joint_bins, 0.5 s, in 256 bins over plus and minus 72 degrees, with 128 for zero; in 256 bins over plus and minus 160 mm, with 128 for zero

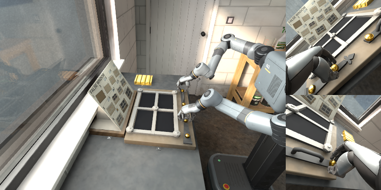R joints 67 79 -90 127 35 -65 99, 551 -227 29, 0 0 -100, 96 -29 1, 24, tips 17 26 123, 25 65 124, 6 69 124, -14 43 57. L joints 70 66 -90 124 36 -60 85, 548 101 29, -1 0 -100, -99 13 1, 27, tips 16 -25 123, 26 -69 125, 6 -68 124, -13 -41 59. Torso joints 667. Base. Camera 703 862 718, 12 -81 -57, -99 -13 -1

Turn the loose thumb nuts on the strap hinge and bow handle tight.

145 141 111 120 173 191 23 72 128 128 128 128 130 128 128 128 128 128 126 133 130 102 135 115 146 68 195 75 129 128 129 128 128 128 128 128 128 128 128 132 127 128 128 128
